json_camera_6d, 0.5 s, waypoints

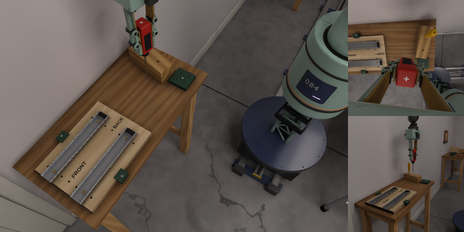R -94 -231 859, -1 51 86, 69 -62 37, 41. Base. Camera 907, 0 -50 -87
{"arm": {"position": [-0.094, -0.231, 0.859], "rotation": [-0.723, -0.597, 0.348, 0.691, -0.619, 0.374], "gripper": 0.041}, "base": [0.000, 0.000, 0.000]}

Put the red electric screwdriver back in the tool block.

{"arm": {"position": [-0.061, -0.302, 0.931], "rotation": [-0.722, -0.599, 0.347, 0.692, -0.628, 0.356], "gripper": 0.031}, "base": [0.000, 0.000, 0.000]}
